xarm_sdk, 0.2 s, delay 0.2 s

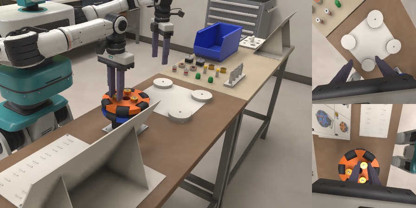R 429 18 1018, 0 0 -100, -99 13 0, 26. L 409 373 1052, 0 0 -100, 83 -56 0, 87. Base. Camera 1008 -764 1520, -41 78 -48, 87 49 6
right.set_servo_cartesian([428.6, 17.9, 1017.8, -179.8, -0.1, -97.3])
right.set_gripper_position(174)
left.set_servo_cartesian([409.2, 373.0, 1052.4, 180.0, 0.0, 56.2])
left.set_gripper_position(578)
base.move(0.0, 0.0, 0.0)

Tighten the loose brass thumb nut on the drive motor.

right.set_servo_cartesian([429.3, 19.0, 1017.8, -180.1, 0.1, -146.8])
right.set_gripper_position(94)
left.set_servo_cartesian([409.3, 373.3, 1052.3, 180.0, 0.1, 56.2])
base.move(0.1, 0.0, 0.0)
